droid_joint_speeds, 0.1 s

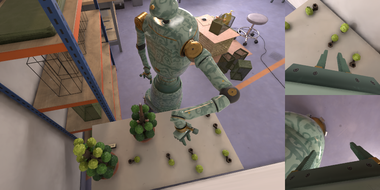R joints 2 24 -81 42 -15 -19 -73, 27 -284 341, 0 1 -100, -1 -100 -1, 110. L joints 64 78 -71 106 88 -111 -22, 424 539 814, -2 50 -87, 100 2 -1, 31. Torso joints 248. Base. Camera 760 583 1715, -33 -45 -83, -76 65 -5

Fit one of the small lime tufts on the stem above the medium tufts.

[-0.01, 0.00, 0.01, 0.00, -0.01, 0.00, 0.01, 0.00, -0.17, -0.12, -0.05, -0.42, -0.08, 0.29, 0.20, 0.72, 0.000, 0.000, 0.000, 0.00]
